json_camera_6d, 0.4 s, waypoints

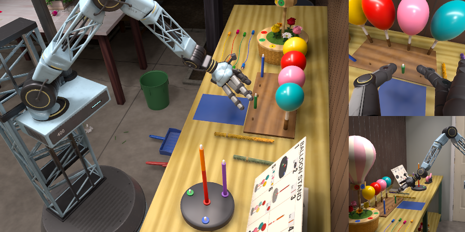R 323 -131 1526, 86 44 25, -11 66 -75, 51, tips 0 -38 176, 30 125 157, 0 36 178, -30 125 157. Base. Camera 1890, -12 -75 -66
{"arm": {"position": [0.323, -0.131, 1.526], "rotation": [0.492, -0.615, -0.616, -0.115, 0.656, -0.746], "gripper": 0.051, "thumb": [0.000, -0.038, 0.176], "index": [0.030, 0.125, 0.157], "middle": [0.000, 0.036, 0.178], "ring": [-0.030, 0.125, 0.157]}, "base": [0.000, 0.000, 0.000]}

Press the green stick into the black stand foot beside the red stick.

{"arm": {"position": [0.343, -0.117, 1.553], "rotation": [0.497, -0.640, -0.586, -0.031, 0.662, -0.749], "gripper": 0.051, "thumb": [0.000, -0.039, 0.176], "index": [0.030, 0.125, 0.158], "middle": [0.000, 0.036, 0.178], "ring": [-0.030, 0.125, 0.157]}, "base": [0.000, 0.000, 0.000]}
